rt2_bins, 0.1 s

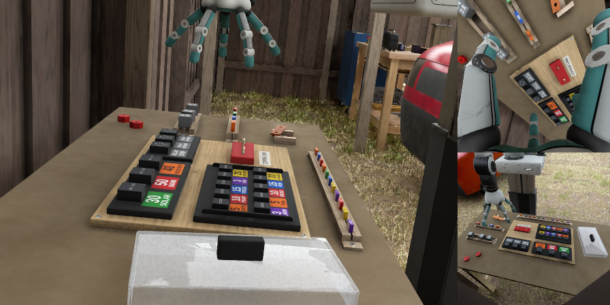R 485 17 1053, 0 0 -100, 0 100 0, 158, tips 0 -90 147, 113 -37 129, 53 73 147, -53 73 147, -113 -37 129. Base. Camera 484 1141 1153, -3 -96 -26, -100 0 8

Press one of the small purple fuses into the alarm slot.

0 128 128 121 128 128 128 0 128 128 128 128 128 128 128 128 128 128 128 128 128 128 128 128 128 128
